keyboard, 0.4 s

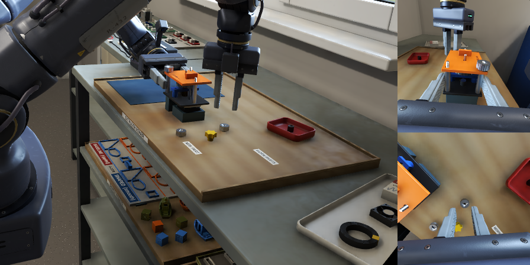R 84 327 952, -1 100 0, 99 1 -14, 27. L -22 325 1071, 45 13 -88, -89 0 -46, 65. Camera 405, 3 39 92, 100 -8 0

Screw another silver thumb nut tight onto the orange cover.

R> d2 f19 s2 q31 L> x10
